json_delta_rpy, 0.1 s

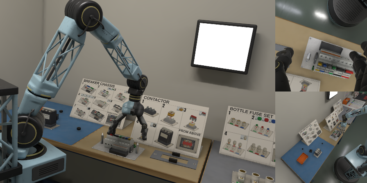R 564 -105 137, -11 -3 -99, -59 81 4, 142, tips 0 -82 178, 30 101 172, 0 83 179, -30 98 173. Base. Camera -426 -976 680, 74 63 -23, 66 -74 11

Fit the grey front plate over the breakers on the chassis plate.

{"arm": {"grip": 1.00, "index": {"index_x": 0.0, "index_y": 2.3, "index_z": -1.8}, "ring": {"ring_x": 0.0, "ring_y": 2.6, "ring_z": -2.3}}}
